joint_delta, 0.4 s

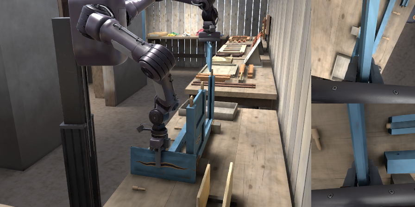R joints 65 31 -126 99 -50 -30 -11, 290 -167 67, -2 -10 -99, 23 97 -10, 18. L joints 131 45 -138 90 -74 27 36, 526 336 449, 0 0 -100, -100 1 0, 18. Torso joints 873. Base. Camera 396 -1301 692, -10 95 -30, 100 9 -3

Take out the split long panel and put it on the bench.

R502501500501501502495515 L501500500500499501500482 B500500500
